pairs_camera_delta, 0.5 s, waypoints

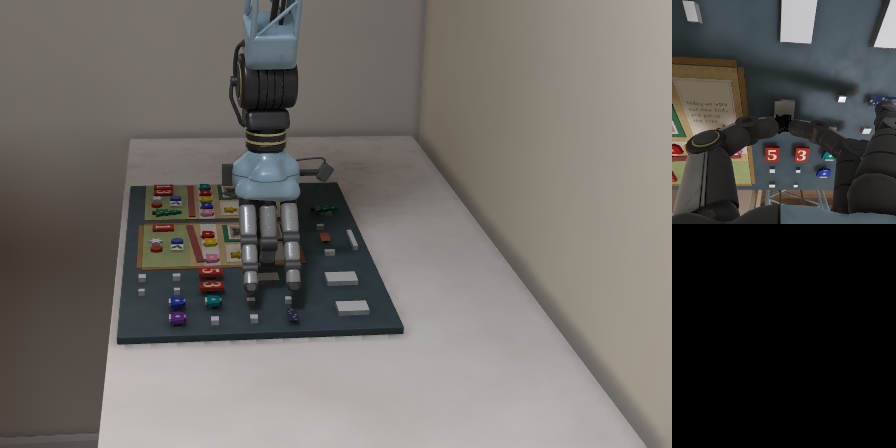R -109 55 1713, -3 95 31, 15 31 -94, 11, tips 0 -19 157, 30 118 162, 0 16 159, -30 117 164. Camera 1542, 3 -94 -34

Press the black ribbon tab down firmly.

position x=+18 y=-29 z=+103 rotation rx=+0.0 ry=+0.0 rz=-0.1 grip=-1 thumb thumb_x=+0 thumb_y=+0 thumb_z=+0 index index_x=+0 index_y=-1 index_z=+1 middle middle_x=+0 middle_y=-1 middle_z=+0 ring ring_x=+0 ring_y=+4 ring_z=-4
